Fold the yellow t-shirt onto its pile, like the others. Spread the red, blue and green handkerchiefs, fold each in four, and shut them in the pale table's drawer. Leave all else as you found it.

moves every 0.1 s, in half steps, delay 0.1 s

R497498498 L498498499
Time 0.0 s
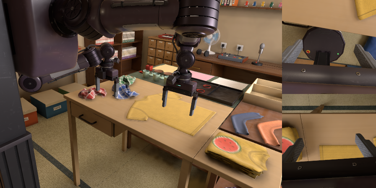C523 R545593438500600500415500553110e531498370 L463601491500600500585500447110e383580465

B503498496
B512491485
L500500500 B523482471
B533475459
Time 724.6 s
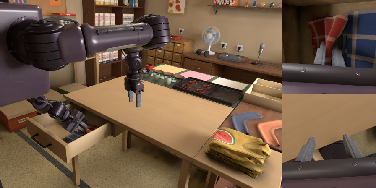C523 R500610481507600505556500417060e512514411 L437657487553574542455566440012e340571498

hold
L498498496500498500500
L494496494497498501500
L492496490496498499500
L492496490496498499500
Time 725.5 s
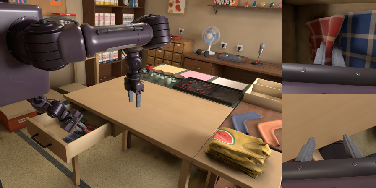C523 R500610481507600505556500417060e512514411 L435656484550577540457562435012e337571497

L492494490496498499500
L492496490494498501500
L492496490
L494496491497498501500
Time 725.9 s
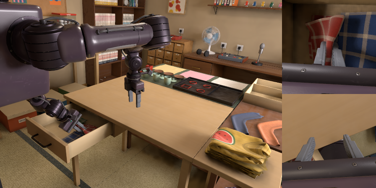C523 R500610481507600505556500417060e512514411 L433655482549579537457559432012e335570497

L496498495
hold
hold
L498498499502502501514
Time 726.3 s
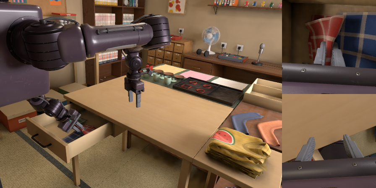C523 R500610481507600505556500417060e512514411 L433655481549579537458559431012e335571497

L498496499501504503512
L501496498501504503500
L501498498502504504518
L498498499502506504500
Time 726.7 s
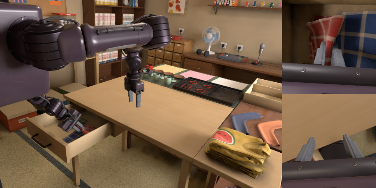C523 R500610481507600505556500417060e512514411 L433654482548580536454558433025e335570497

L498496499499506504509
L497496493497502505500
L493498488494500506500
L492500487494500506500
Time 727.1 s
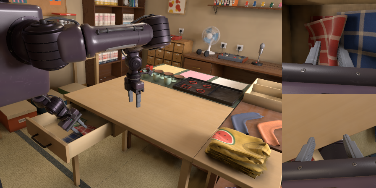C523 R500610481507600505556500417060e512514411 L432654480546582533450555433034e334570497

L492500490494500506500
L492498490491500506500
L492500487491500506500
L492500487494500506500
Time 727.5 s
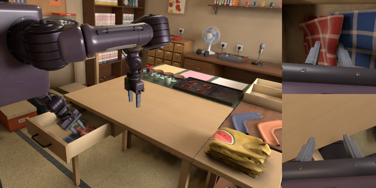C523 R500610481507600505556500417060e512514411 L431654478542586529448548430034e332570496

L490498489494500506500
L492498490493500507500
L492500490491500506500
L492500487491500506500
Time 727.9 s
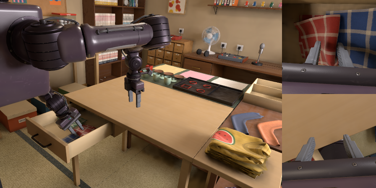C523 R500610481507600505556500417060e512514411 L429654476538590524446542427034e330572494

L492498487493500507500
L492498487494500506500
L492498490494500506508
L493488496496500502500
